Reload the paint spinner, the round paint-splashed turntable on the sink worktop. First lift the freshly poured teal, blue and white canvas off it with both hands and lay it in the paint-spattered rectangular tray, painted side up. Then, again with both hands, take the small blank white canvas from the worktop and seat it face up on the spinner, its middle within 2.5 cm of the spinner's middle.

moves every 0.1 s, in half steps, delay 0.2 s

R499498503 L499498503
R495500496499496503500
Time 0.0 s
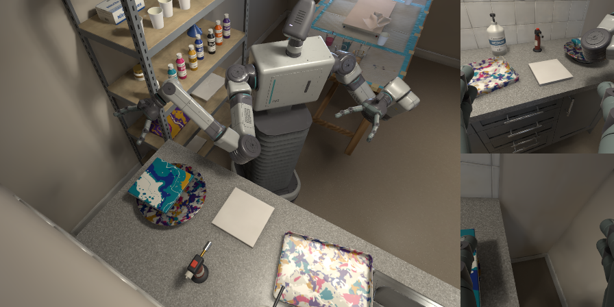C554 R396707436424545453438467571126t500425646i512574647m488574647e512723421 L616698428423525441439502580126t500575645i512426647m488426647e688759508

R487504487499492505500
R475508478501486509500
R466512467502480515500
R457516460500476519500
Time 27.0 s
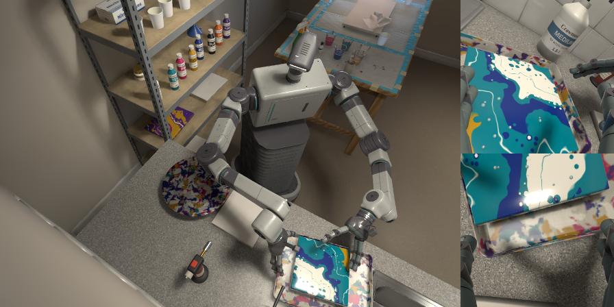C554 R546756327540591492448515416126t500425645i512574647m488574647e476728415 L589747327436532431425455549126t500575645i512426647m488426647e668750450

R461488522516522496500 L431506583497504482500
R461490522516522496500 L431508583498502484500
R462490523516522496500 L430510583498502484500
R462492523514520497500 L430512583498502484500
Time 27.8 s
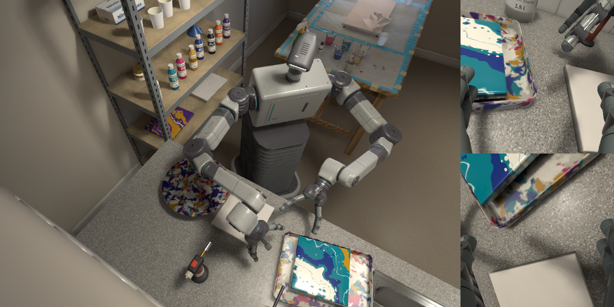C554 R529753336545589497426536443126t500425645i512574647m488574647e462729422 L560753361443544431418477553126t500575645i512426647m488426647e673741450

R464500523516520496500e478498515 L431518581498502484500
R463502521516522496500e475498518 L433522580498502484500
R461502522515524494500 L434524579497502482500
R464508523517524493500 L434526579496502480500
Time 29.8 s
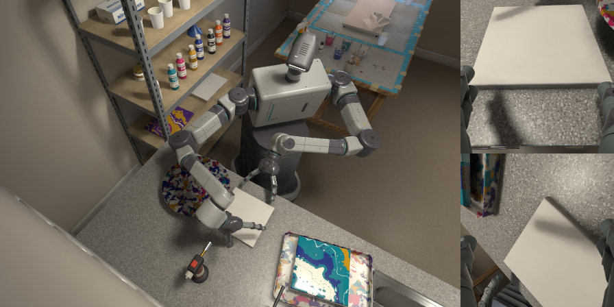C554 R511759345553585501416553491126t500425645i512574647m488574647e447731433 L528768397457556429417507556126t500575645i512426647m488426647e647738440

R502526506 L497528499
R501536508 L494536496
R504530511 L493530494
R509518518 L491518488
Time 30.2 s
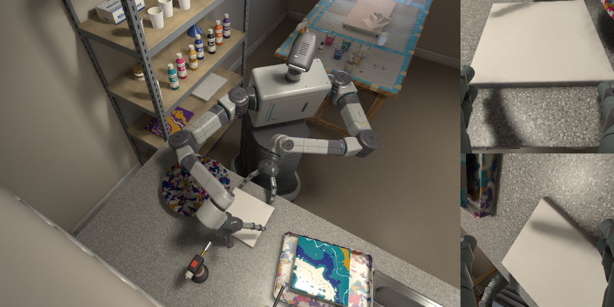C554 R511763345553585501416553491126t500425645i512574647m488574647e446732434 L527772397457556429417507556126t500575645i512426647m488426647e646741440

R513504523 L490504485
R516496524 L490496480
R520494524 L494492479
R532488522m500491504 L506484476
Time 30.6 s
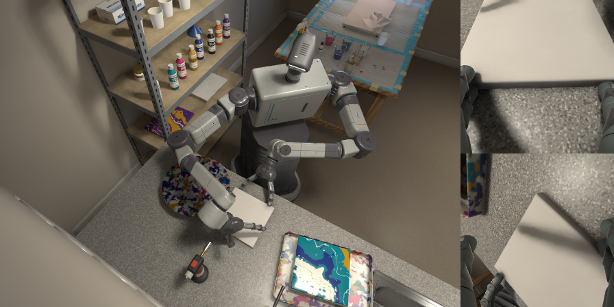C554 R512766348553585500416553490126t500425645i512574647m488579644e444733437 L525776394457556429418507556126t500577645i512426647m488426646e644742440

R541478518m500485507 L518472476t500495503
R536460514m500480509 L516456481t500493504
R522446513m500476510e512486487 L508444486t500491504
R511438511m500473511e509480490 L498438490t500490504m500502501
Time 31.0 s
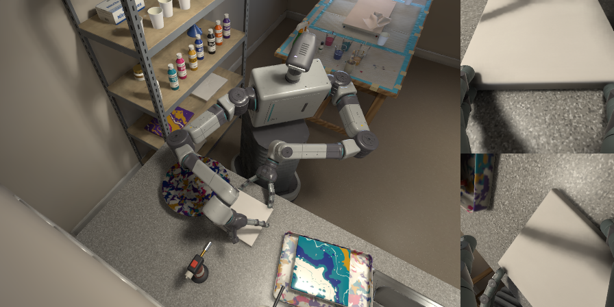C554 R517763350552585500415552487126t500424645i512574647m488589639e445732436 L527773391456557430418507557126t500581643i512426647m488425646e647739440

R506438510m500472511 L497436493t500490504m500503502
R508450510m500472510 L499448492t500490503m500505502
R510462509m500473509 L501460491t500490503
R510478509m500474508 L501478491m500508503
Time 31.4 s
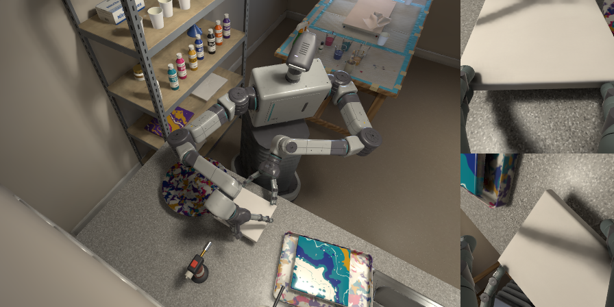C554 R518752350552585500415552488126t500424645i512574647m488580644e446729434 L527761391457556430418507557126t500577645i512426647m488422645e646734440

Rm500476507 L500488494t500491503m500509504
R508494510 Lm500511505
Lm500512505
R506494510m500481505 L500494496498500501500t500494502m500512505
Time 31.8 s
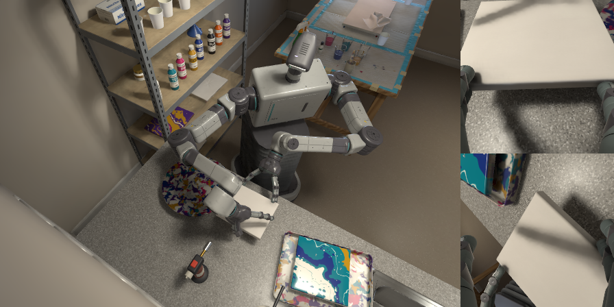C554 R518749350552585500415552488126t500425645i512574647m488572647e447728434 L527758390457557430418507556126t500574646i512426647m488421645e646733439

R496490512504510499500m500482505 L497488497499506503500t500495502m500512504
R483486517504516499500m500484504 L491484499499514503500m500512504
R461480526503524497500m500486504 L481480505498520501500t500497502
R441476536503528497500 L468476512498526501500t500498501m500511503
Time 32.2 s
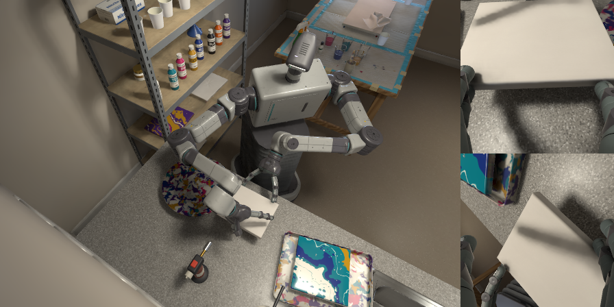C554 R516748351552585499415552491126t500425645i512574647m488569648e445728436 L526757390455556431419507558126t500572646i512426647m488425646e647733440

R427474544503532497500m500488503 L456474519500530500500t500498501
R418476549504532499500 L449476522500532500500t500499501
R415480551504530499500m500489503 L443478524498530501500t500499500m500507502
R417484552501528497500m500490503 L440482528499528503500t500499500m500506502
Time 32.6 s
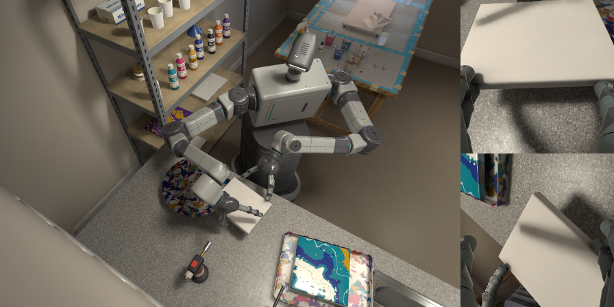C554 R503744357552585489415553508126t500425645i512574647m488570648e434726450 L519754394444557440431507572126t500572647i512426647m488429647e645732439

R415486552501528497500m500491502 L438486528499528503500t500500499m500504502
R416488554501528497500m500492502 L436488527499528503500
R414490555504528499500m500493502 L436490527501528502500t500501500m500503502
R416494554502528499500m500493502 L436492527501528502500t500501500m500502501
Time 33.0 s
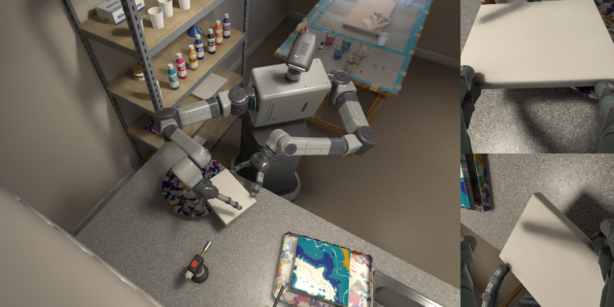C554 R486742366549585480418553521126t500425645i512574647m488570648e427724464 L509751398435556450443507582126t500572646i512426647m488429648e640732439

R414496555501528497500m500493502e485486588 L435496525498528501500t500501500
R414500555501530497500m500494502e489492588 L435500525498530501500t500501499m500501500
R420506555501530497500 L440506521499530503500t500502499m500499499
R422510554502532499500m500494502 L443510518501532502500
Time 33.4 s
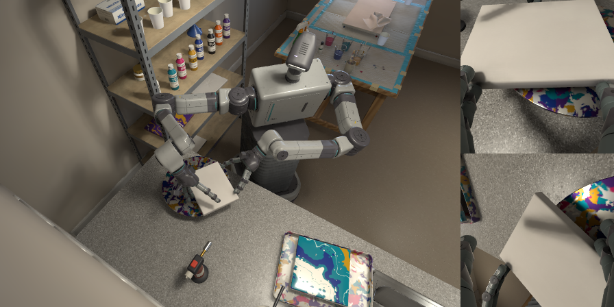C554 R465741377544585471424553539126t500425645i512574647m488571647e422720488 L494751404425557465462507592126t500574646i512426647m488430648e628734439

R438516546502528499500m500494502 L453514512501530502500m500498499
R456516535502526499500 L466516507499524503500m500497499
R479520519m500495502 L484520504499514503500m500497499
R495522509 L495522504m500497499
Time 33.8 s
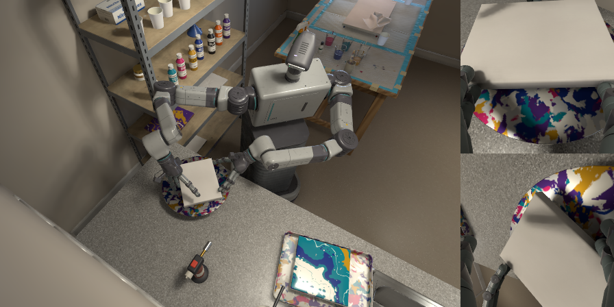C554 R449745387538585463434553553126t500425645i512574647m488572647e422717504 L483754407420557482482507598126t500575645i512426647m488429648e619740441

R503522503499502498500m500495502 L499522503m500497499
R503518503m500495502 L499518503
R503508503
L500502504
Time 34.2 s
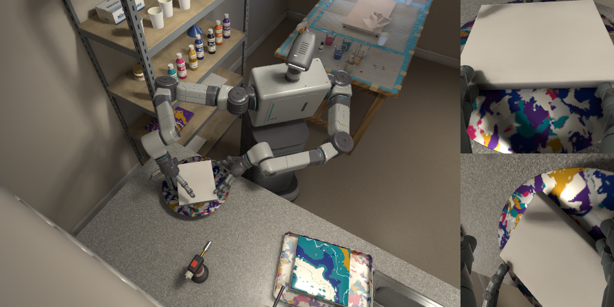C554 R447750388536585461436553556126t500425645i512574647m488573647e423717506 L482759407419556485486507599126t500576645i512426647m488426646e619744441

hold
Rm500496501 Lt500499501
R503500501 L501498502m500501501
R492498501 L512498504m500502501
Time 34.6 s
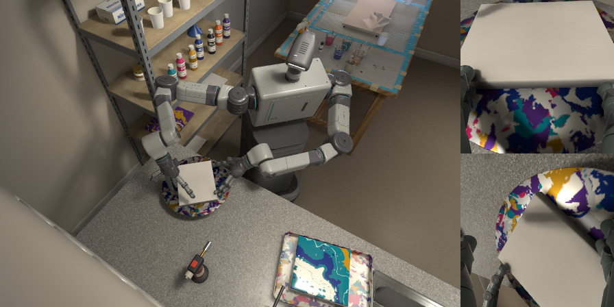C554 R447751388536585461436553556126t500424645i512574647m488573647e423717506 L482760407418556485486507599126t500576645i512426647m488424646e619744441

R480498497m500497501 L524496508t500498501
R471496496 L533496508
R469492497m500501500 L536492510
R476478499m500503499e498508484 L526478507
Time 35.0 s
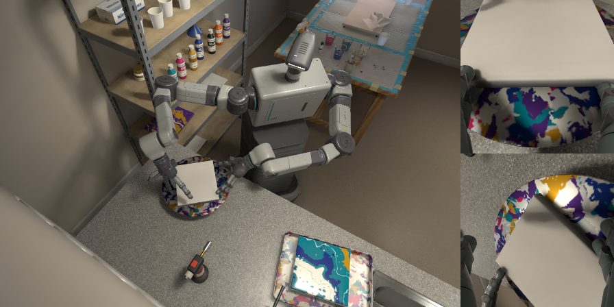C554 R443751387536585461437553556126t500424645i512574647m488569648e423717505 L486760408418556485486507599126t500575646i512426647m488426647e623745441

R487460501m500504499 L515462505
R499450503498496501500 L509452507
R506448504497490503500 L512454508t500500499
R513456506493480505500 L517468511
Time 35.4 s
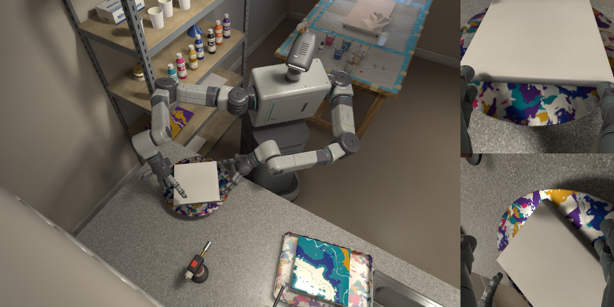C554 R440746387537585461437553556126t500425645i512574647m488572647e423718504 L489755409418556485486507599126t500575646i512426647m488426647e626743440

R516466509490470506500 L525484514
R521472509490464506500 L533490517t500501500
R525474509490462508500 L536490520
R528474511488462509500 L538490521
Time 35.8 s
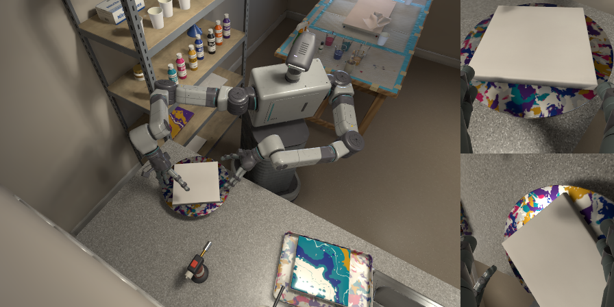C554 R443737388541584464425553539126t500425645i512574647m488574647e422718501 L494750411418556485486507599126t500575645i512426647m488426647e631740439

R528476512488464507500 L541490523e533508502
R531478514490464506500 L544488526e536508505
R534480515490464506500e498510479 L547488527
R536482516490462506500 L550488528
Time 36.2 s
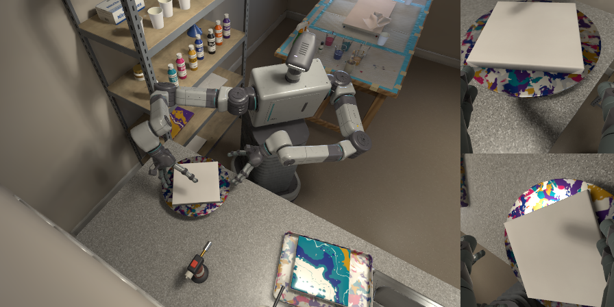C554 R449733390545584469415551513126t500424645i512574647m488574647e422719498 L502748415418556485486507599126t500575646i512426647m488426647e639741440

R536486516490462508500 L554488528
R536484516488464509500 L554484528
R539486517488464507500 L557486529
R539490517490462506500 L557488531
